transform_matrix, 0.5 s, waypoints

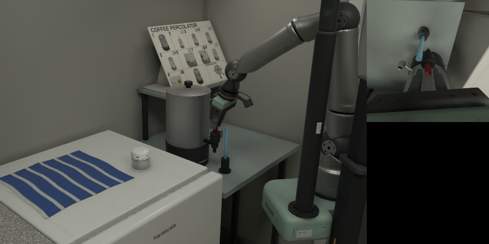R 311 334 188, 25 22 -94, -73 69 -4, 25. Base. Camera -1017 660 686, 93 -14 -34, -15 -99 1
matrix: -0.639 -0.727 0.251 0.311 -0.695 0.686 0.216 0.334 -0.329 -0.037 -0.944 0.188; gripper: 0.025
base: 0.000 0.000 0.000

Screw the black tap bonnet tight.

matrix: -0.406 -0.879 0.249 0.312 -0.864 0.458 0.210 0.334 -0.299 -0.130 -0.945 0.188; gripper: 0.008
